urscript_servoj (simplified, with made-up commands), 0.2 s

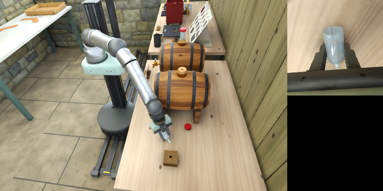R joints -48 75 -6 53 20 41 1, 530 541 22, 5 24 -97, -54 83 17, 32. Torso joints 539. Base. Camera 1079 591 868, -70 -18 -69, -16 98 -10
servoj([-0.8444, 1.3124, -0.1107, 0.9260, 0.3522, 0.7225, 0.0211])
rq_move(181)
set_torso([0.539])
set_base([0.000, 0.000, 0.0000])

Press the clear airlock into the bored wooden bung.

servoj([-0.8397, 1.2731, -0.1058, 0.9621, 0.3548, 0.7261, 0.0219])
rq_move(204)
